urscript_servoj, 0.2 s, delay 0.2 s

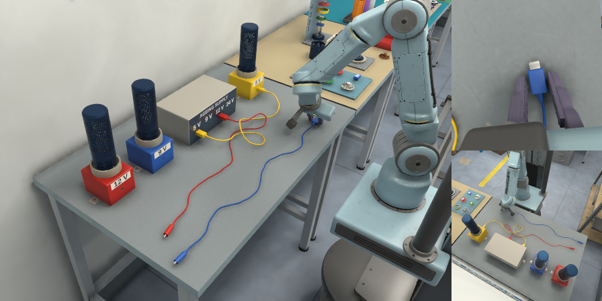R joints -23 14 -12 133 -50 53 115, 393 -18 16, -1 -48 -88, -100 -1 2, 25. Torso joints 320. Camera -22 1079 773, 45 -64 -63, -81 -59 3
servoj([-0.4043, 0.2486, -0.2120, 2.3220, -0.8756, 0.9317, 2.0059])
rq_move(166)
set_torso([0.320])

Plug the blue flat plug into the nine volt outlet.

servoj([-0.4075, 0.2417, -0.2116, 2.3328, -0.8772, 0.9289, 2.0132])
rq_move(255)
